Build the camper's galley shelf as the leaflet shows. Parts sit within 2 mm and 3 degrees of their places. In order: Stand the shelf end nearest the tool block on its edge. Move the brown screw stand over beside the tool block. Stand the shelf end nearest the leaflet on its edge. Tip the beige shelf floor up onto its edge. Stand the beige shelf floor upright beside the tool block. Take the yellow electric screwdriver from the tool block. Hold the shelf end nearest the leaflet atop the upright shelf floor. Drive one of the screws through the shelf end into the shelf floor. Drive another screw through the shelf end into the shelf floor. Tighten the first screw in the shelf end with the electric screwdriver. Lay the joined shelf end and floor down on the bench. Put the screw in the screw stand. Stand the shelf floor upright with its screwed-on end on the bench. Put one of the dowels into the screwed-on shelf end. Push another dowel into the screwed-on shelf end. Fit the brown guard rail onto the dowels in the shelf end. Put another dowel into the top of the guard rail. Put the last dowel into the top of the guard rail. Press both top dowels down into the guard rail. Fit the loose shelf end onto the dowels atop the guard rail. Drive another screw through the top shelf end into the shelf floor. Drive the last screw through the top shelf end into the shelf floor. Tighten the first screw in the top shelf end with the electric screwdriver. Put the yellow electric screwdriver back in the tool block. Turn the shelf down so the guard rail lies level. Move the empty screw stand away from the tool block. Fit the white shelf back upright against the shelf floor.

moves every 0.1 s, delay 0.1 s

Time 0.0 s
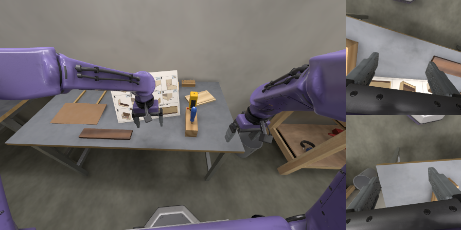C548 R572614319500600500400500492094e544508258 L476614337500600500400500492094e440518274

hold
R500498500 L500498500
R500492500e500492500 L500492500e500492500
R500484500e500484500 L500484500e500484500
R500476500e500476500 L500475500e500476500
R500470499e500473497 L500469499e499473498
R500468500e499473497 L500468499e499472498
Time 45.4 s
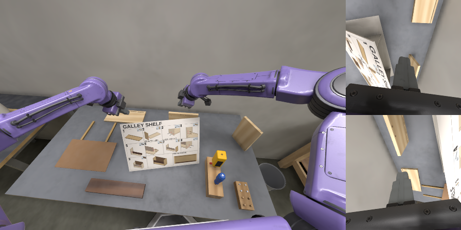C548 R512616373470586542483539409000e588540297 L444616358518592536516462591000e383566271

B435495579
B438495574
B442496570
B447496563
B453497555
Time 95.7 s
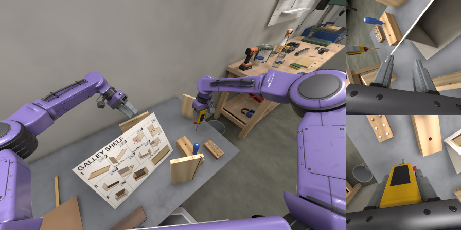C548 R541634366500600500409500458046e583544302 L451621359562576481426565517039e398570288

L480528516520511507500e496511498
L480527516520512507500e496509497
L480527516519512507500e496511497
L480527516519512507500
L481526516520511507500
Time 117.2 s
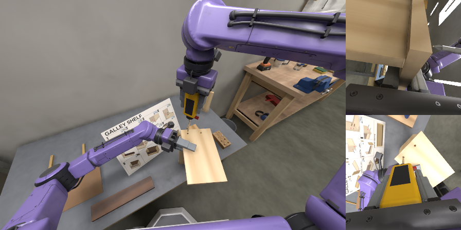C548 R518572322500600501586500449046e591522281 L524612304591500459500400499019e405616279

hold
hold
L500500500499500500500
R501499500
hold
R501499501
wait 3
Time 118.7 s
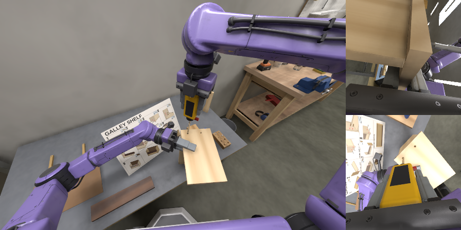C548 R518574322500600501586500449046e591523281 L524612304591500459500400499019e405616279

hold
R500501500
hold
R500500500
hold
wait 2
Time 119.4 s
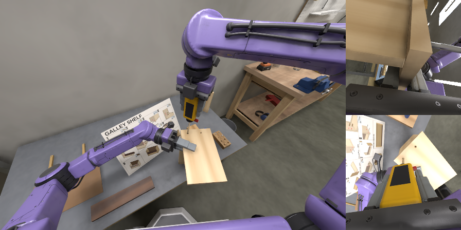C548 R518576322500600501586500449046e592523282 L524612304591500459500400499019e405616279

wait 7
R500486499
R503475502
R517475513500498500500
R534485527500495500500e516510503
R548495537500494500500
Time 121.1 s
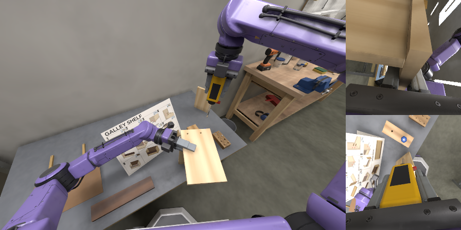C548 R543572342500600500591500459046e600530283 L524612304591500459500400499019e405616279

R536544529500492500500e519533511
R531552524501492500500
R527556521501493500500
R525557519501493500500
R524558518500493500500
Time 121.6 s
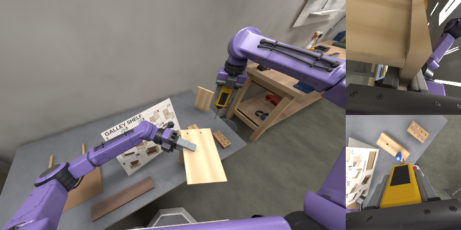C548 R558592354500600500595500469046e608543287 L524612304591500459500400499019e405616279

R523558519500493500500
R524559519500493500500e508532508
R524558519501492500500e506531508
R524558519501492500500
R523558519501492500500
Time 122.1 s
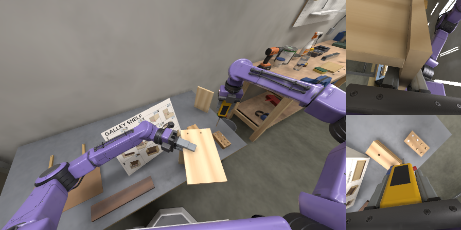C548 R568617362500600500598500480046e612556290 L524612304591500459500400499019e405616279

R524558519501493500500
R522555518501493500500
R516538513
hold
R501504502
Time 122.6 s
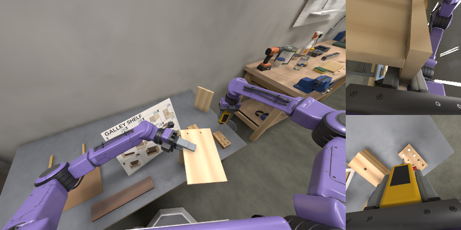C548 R578639369500600500599500489046e611566294 L524612304591500459500400499019e405616278

hold
hold
hold
hold
R499498500
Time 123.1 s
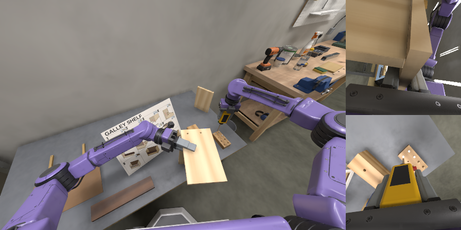C548 R578640369500600501599500489046e611567294 L524612304591500459500400499019e405616279

R498498500
hold
hold
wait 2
R501507499
R502514498
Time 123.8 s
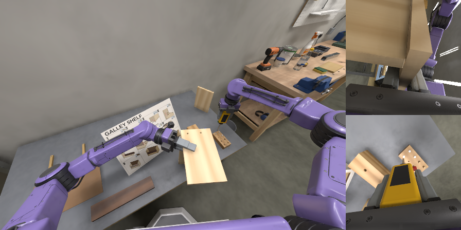C548 R577640370500600501599500489046e611567294 L524612304591500459500400499019e405616279

R503518498
R502515499
R501512499e500509502
R500508500
R500505499
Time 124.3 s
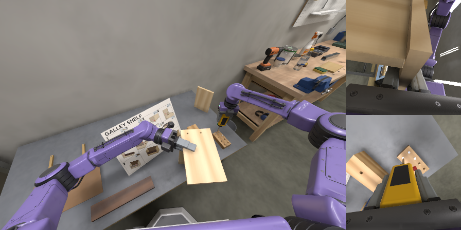C548 R578646369500600501599500489046e611569295 L524612304591500459500400499019e405616279

R500503499
hold
R500502500499500500500
hold
hold
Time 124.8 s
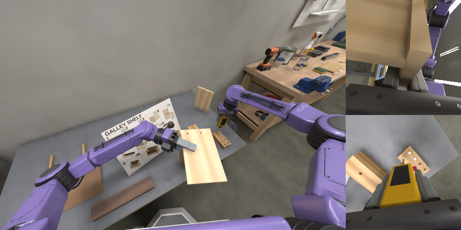C548 R578647369500600501599500489046e611571295 L524612304591500459500400499019e405616279

hold
hold
hold
hold
hold
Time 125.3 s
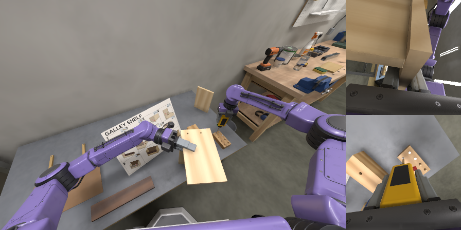C548 R578647369500600500599500489046e611571295 L524612304591500459500400499019e405616279

R500491500
R500480500
R500465500
R498455499
R491448493500502500500
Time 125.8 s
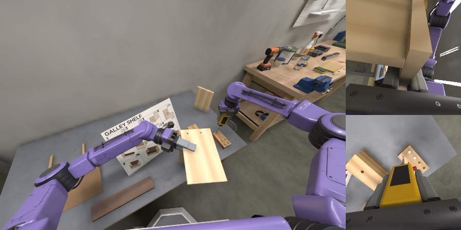C548 R578642369500600500599500489046e611568294 L524612304591500459500400499019e405616279

R484443487500505500500
R477440482500507500500e503476491
R475439480500507500500
R475439480500507500500
R475440480500507500500
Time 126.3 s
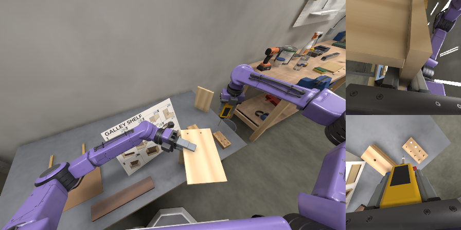C548 R572619364500600501599500483046e613559291 L524612304591500459500400499019e405616279

R474440480499507500500
R474440480499507500500
R474439480500507500500e488471494
R475439480500508500500e487471493
R474439480500508500500e484470493
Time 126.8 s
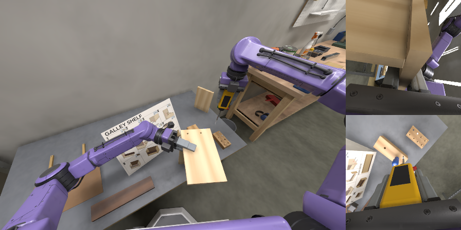C548 R561593355500600501596500473046e610546287 L524612304591500459500400499019e405616279

R473440479500508500500
R469445476500507500500
R463452472500507500500
R457464467500507500500
R452475463500508500500
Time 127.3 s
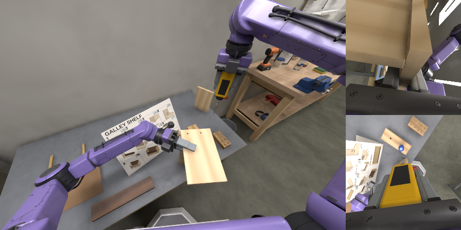C548 R549569346500600501593500462046e602532283 L524612304591500459500400499019e405616279

R449486460499508500500
R447494458499507500500e480482493
R447498458499507501500
R449500460500507501500
R465500472
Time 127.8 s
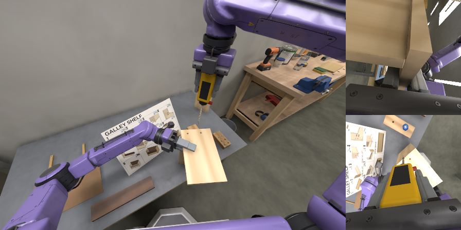C548 R527563329501600500588500452046e593523279 L524612304591500459500400499019e405616279

R481500485
hold
hold
R501499501
hold
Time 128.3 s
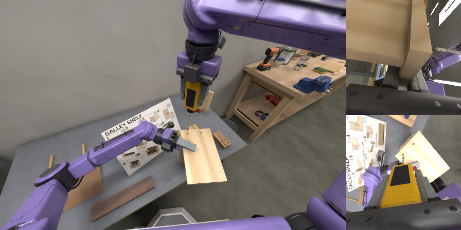C548 R518563322500600500586500449046e589520278 L524612304591500459500400499019e405616279

hold
hold
R501499499
hold
hold
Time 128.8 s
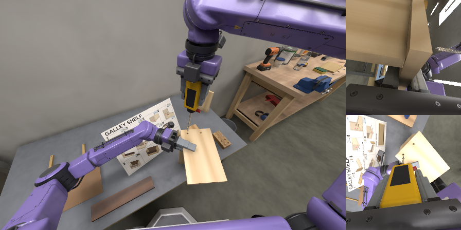C548 R518563322500600500586500449046e589520278 L524612304591500459500400499019e405616279

hold
R500506500
R499513501500501499500
R499516501
R499514501
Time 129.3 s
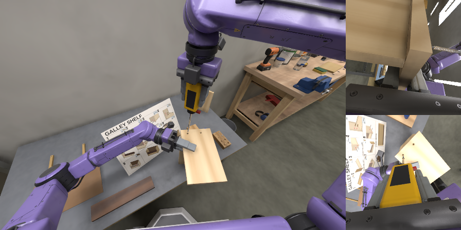C548 R518565322500600500586500448046e589520279 L524612304591500459500400499019e405616279

R500514500
R500514500
R501511499
R500505500
hold
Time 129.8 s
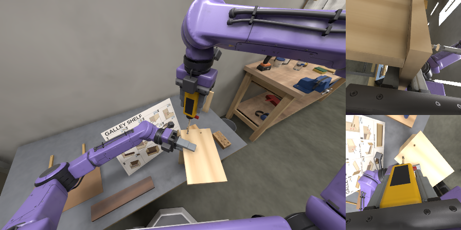C548 R518572322501600501585500448046e590521280 L524612304591500459500400499019e405616279

hold
R500503500
R500506500
R500509500
R500511500
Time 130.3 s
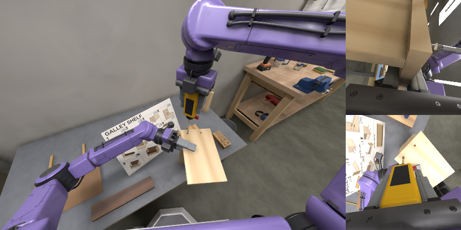C548 R518572322501600501585500448046e590522280 L524612304591500459500400499019e405616279

R501512501
hold
R501512502
hold
R500512501
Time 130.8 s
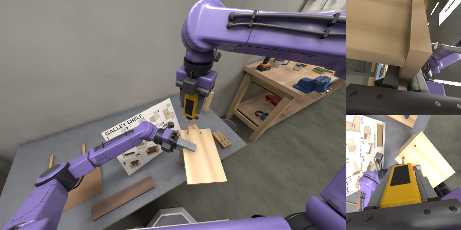C548 R518572323501600502586500448046e590522281 L524612305591500459500400499019e405616280

R500512501
hold
R500512502
R500512502
hold
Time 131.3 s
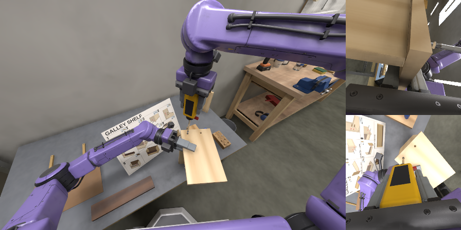C548 R518573322501600502586500448046e590522281 L524612305591500459500400499019e405616280

R500512501
hold
hold
R501511502
R501511502
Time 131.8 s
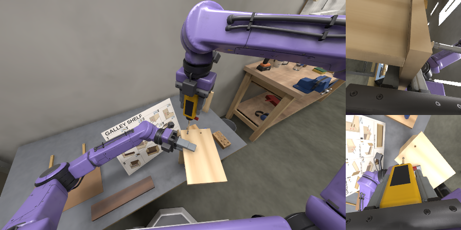C548 R518573322501600502586500448046e590522281 L524612305591500459500400499019e405616280

hold
hold
hold
hold
R500509501
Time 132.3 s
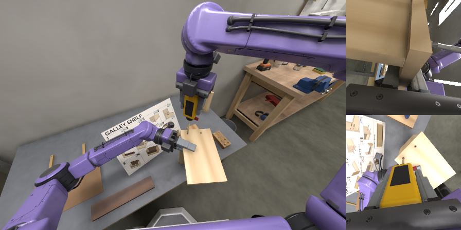C548 R518574322501600502586500449046e591522281 L524612304591500459500400500019e405616279

hold
hold
hold
hold
hold
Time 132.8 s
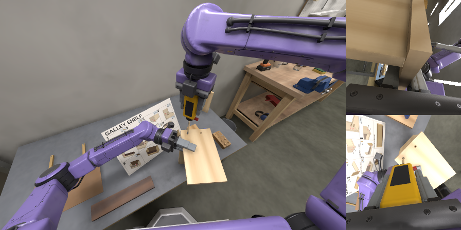C548 R518574322501600502586500449046e591522281 L524612304591500459500400500019e405616279

hold
hold
L500501501
hold
hold
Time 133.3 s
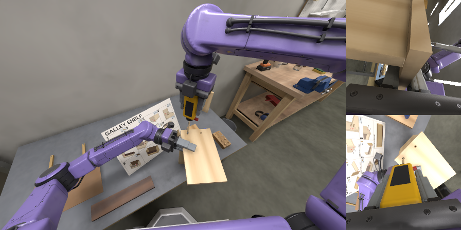C548 R518574322501600502586500449046e591522281 L524612304591500459500400500019e405616279

hold
hold
hold
R500493501
R503482503e500498498
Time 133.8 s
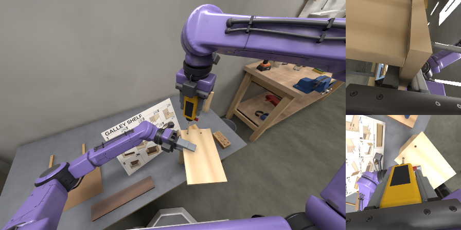C548 R518574322501600501586500449046e591522281 L524612304591500459500400499019e405616279

R518479512499499500500
R536486522500496500500
R549494530500495500500
R554499533500495500500
R554500534500495500500
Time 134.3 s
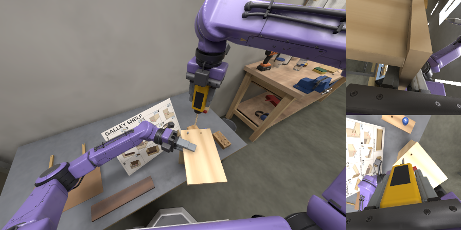C548 R527569328501600500587500451046e595524280 L524612304591500459500400499019e405616279

R553503533500495500500
R551510532500494500500e522523504
R549519530500494500500
R544532527501494499500
R538541524501495499500
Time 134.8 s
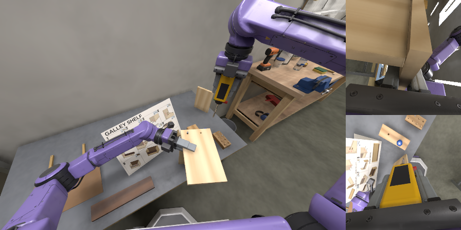C548 R550572342500600500591500458046e605533281 L524612304591500459500400499019e405616279

R532548520500495500500
R528551518500495500500
R527553517500495500500
R526554517501494500500e514531505
R526554517501494500500
